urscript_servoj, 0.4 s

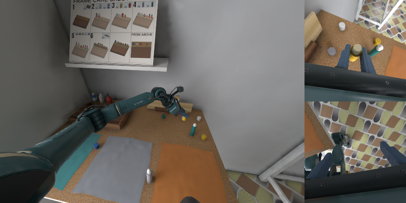R joints 97 96 -75 138 -73 105 -136, 255 -352 180, 0 1 -100, 0 -100 -1, 110. L joints 67 24 -65 78 -93 54 -28, 592 -15 100, 27 -71 -65, -94 -34 -1, 23. Torso joints 325. Base. Head 18 33. Camera 114 27 473, 80 26 -55, 31 -95 0
servoj([1.6991, 1.6785, -1.3062, 2.4076, -1.2744, 1.8368, -2.3721]) # right
rq_move(0) # right
servoj([1.1694, 0.4187, -1.1321, 1.3587, -1.6287, 0.9454, -0.4917]) # left
rq_move(202) # left
set_torso([0.325])
set_base([0.000, 0.000, 0.0000])
set_head([0.3139, 0.5775])

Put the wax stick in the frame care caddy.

servoj([1.1277, 0.6420, -1.1158, 1.5631, -1.7478, 0.8853, -0.2414]) # left
rq_move(216) # left
